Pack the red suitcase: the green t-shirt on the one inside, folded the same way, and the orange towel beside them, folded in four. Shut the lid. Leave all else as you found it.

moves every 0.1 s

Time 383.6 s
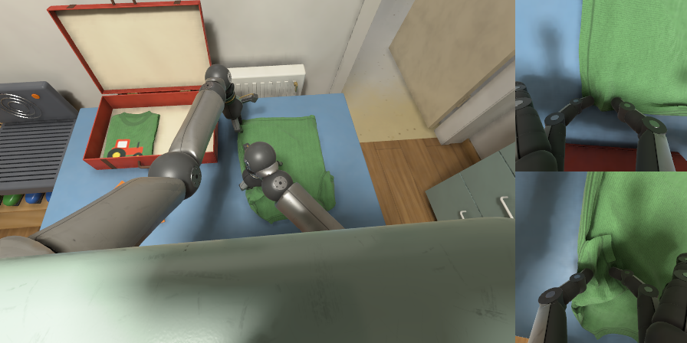C564 R504676322496599514589498546022t500479645i523603629m500519647r477600631e567633249 L488677385521598504509502400024t500524645i523397629m500483647r477398629e464603294 E495564

Rt500505500m500495500 Lt500495500m500505500
Rt500505500m500495500 Lt500495500m500505500
Rt500505500m500495500 Lt500495500m500505500
Rt500505500m500495500 Lt500495500m500505500
Rt500505500m500494500 Lt500495500m500505500
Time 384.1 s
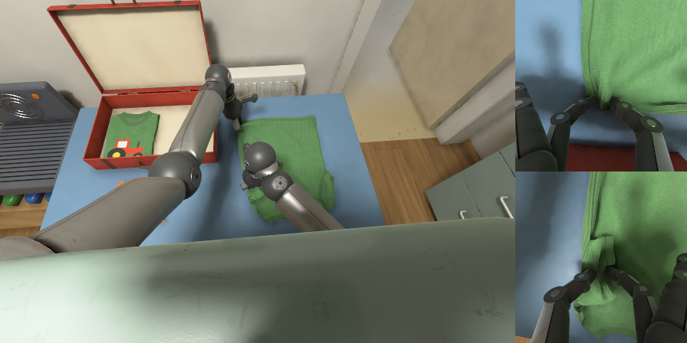C564 R504676322496599514589498546009t500486645i523603629m500512647r477600631e567633249 L488677385521598504509502400013t500521645i523397629m500489647r477398629e464603294 E495564

Rt500506500m500494500 Lt500494500m500505500
Rt500506500m500494500 Lm500505500
Rt500506499m500493499 Lt500494500m500506500
Rt500507499m500492499 Lt500494500m500506500
Rt500505499m500496498 Lt500494499m500506499
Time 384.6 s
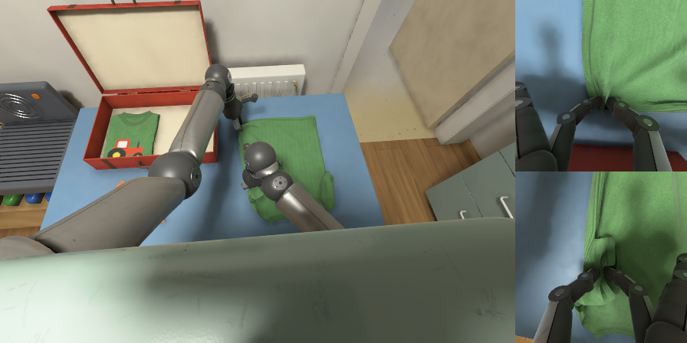C564 R504676322496599514589497546002t500490646i523603629m500510649r477600631e567633249 L488677385521598504509503400003t500516646i523397629m500496648r477398629e464603294 E495564

Rt500507497i500498502m500488495r500502498 Lt500493499
Rt500512495i500494505m500480491r500499501 L499504499500500500500t500496498m500506497
Rt500515492m500475487r500495504 Lt500491497i500502502m500513494r500503503
Rt500515493i500494505r500493505 Lt500486494i500506505m500519489r500506505
Ri500494505r500493505 Lt500485494i500507506m500521489r500506505
Ri500494505r500493505 Li500507505r500506505
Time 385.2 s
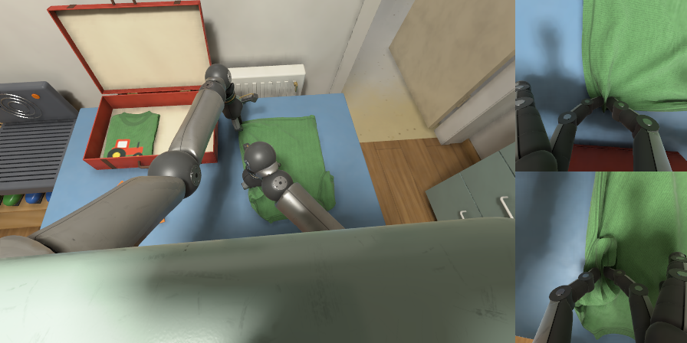C564 R504676322496599514589497546001t500491646i523596635m500509648r477593637e567633249 L488677385521598504509502400001t500516645i523402633m500497647r477402633e464603294 E495564

Ri500493505r500493504 Li500506505r500506505
Rr500493504 Li500507505r500507505
Rr500494503 Li500507504
Ri500497502r500494503 Li500505504
Ri500497502r500494503 Li500505503r500505503
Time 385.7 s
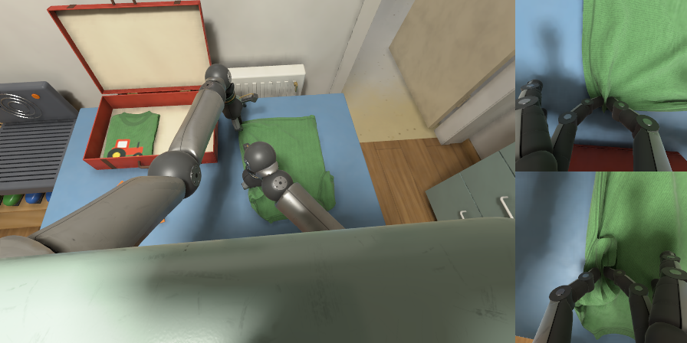C564 R504676322496599514589497546001t500491646i523589640m500509648r477584642e567633249 L488677385521598504509502400001t500516645i523412640m500497647r477410639e464603294 E495564

Rr500494503 Li500506503r500505503
Li500503502r500505503
Li500503501r500504502
Li500503501
Li500502501r500502501
Li500503501r500503501
Li500503501
Lr500503501
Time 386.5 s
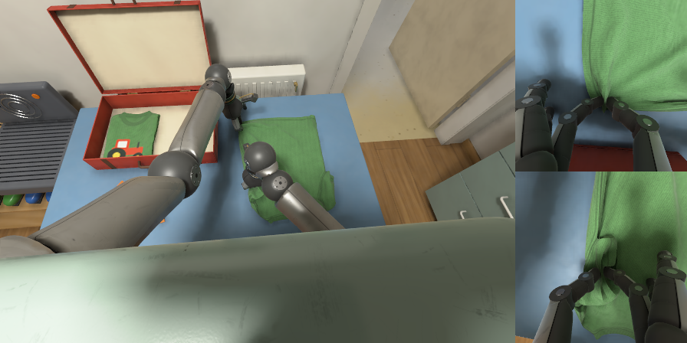C564 R504676322496599514589497546001t500491646i523586642m500509648r477578645e567633249 L488677385521598504509502400001t500516645i523421644m500497647r477420644e464603294 E495564

Li500502501r500503501
hold
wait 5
R502495500499500500500 L502496499501500501500
R504490500 L504489499502500502500
R505487500499500499500 L506483499503500503500t500487495m500518490
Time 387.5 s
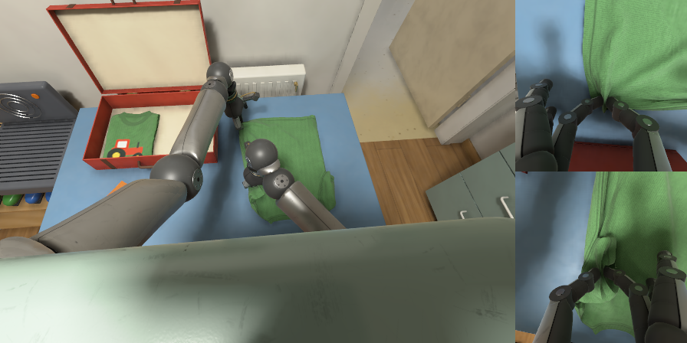C564 R505674322496599513589498546001t500491646i523586642m500509648r477578645e567633248 L489674384519598506509504400001t500516645i523423645m500497647r477422645e465604292 E495564

R506487499499500499500 L507481498503500504500t500491497m500512494
R507488500499500499500 L508481499502500504500t500492497i500499500m500510495
R508490500498500499500 L509484500502500504500i500498499r500499500
R509491500498500499500 L510487501503500504500r500498499
R510494500498500499500 L511492500503500504500e499498502
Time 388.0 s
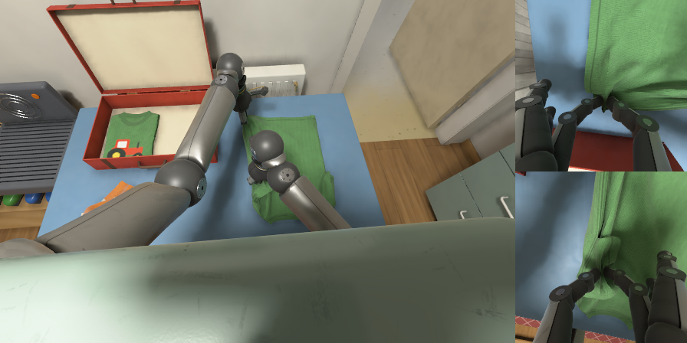C564 R509668322497599510589498546001t500491646i523586642m500509648r477578645e567633250 L493667385512599510508509401001t500516645i523421645m500497647r477421645e467605290 E495564

R512498500498500499500 L513496500503500504500i500499499e499497503
R513501501498500499500 L514500500503500503500e501496504
R515503501498500498500 L516504500503500502500e502496504
R516503501498500498500 L516505500503499502500e503494505
R516504501498500499500 L515506499503499502500e503494505
